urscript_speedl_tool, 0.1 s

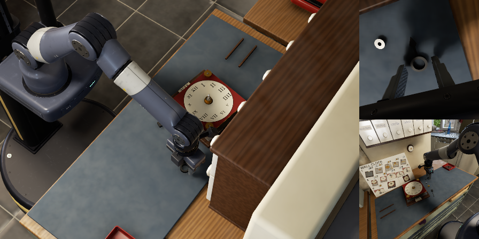R 36 1441 667, 0 100 0, 70 0 -71, 43. Base. Camera 1478, 1 87 50, 100 -1 0

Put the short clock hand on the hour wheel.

speedl(in_tool([-0.002, 0.002, 0.033, 0.00, 0.00, 0.00]), a=5)
rq_move(154)
set_base([0.000, 0.000, 0.00])
